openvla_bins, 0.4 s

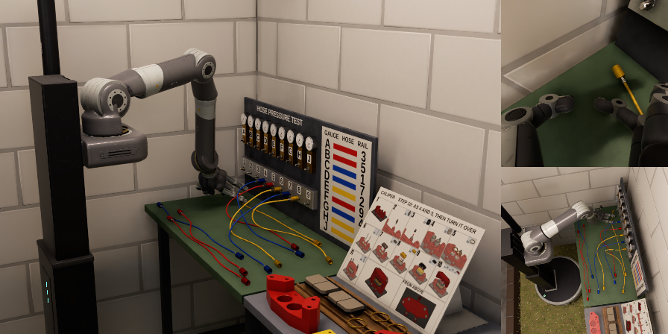R -133 110 2718, 15 50 85, 97 9 -22, 29, tips 0 -27 158, 30 117 164, 0 25 160, -30 125 156. Base. Camera 830, -1 -97 -26

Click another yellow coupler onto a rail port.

84 134 107 128 128 128 48 128 128 128 128 128 128 128 128 128 128 128 128 128 128 128
